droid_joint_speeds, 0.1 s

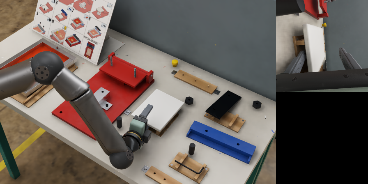R joints 13 61 -29 88 113 92 131, 683 -159 60, 71 68 -17, 15 10 98, 79. Torso joints 499. Base. Camera 293 -995 1121, 27 65 -71, 92 -38 0

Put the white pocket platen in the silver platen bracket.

[-0.01, 0.04, 0.04, -0.09, 0.02, -0.06, 0.04, 0.28, 0.000, 0.000, 0.000, 0.00]
